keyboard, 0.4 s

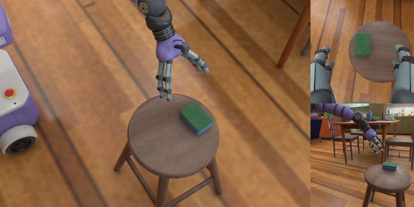R 103 912 626, 39 79 -46, -76 0 -65, 126, tips 18 -74 147, 18 74 147, -18 75 146, -18 -74 146. Camera 1504, 2 86 52, 100 -2 0

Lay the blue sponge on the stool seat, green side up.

esc
